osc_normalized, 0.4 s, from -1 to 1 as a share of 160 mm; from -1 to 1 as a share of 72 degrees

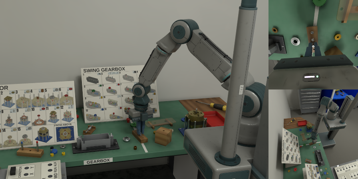R 442 333 42, 0 -1 -100, 21 -98 1, 8. Base. Camera -1018 715 846, 91 -21 -36, -22 -97 2

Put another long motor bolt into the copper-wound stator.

[0.005, -0.008, 0.083, 0.000, 0.000, 0.000, 1.00, 0.000, 0.000, 0.000]
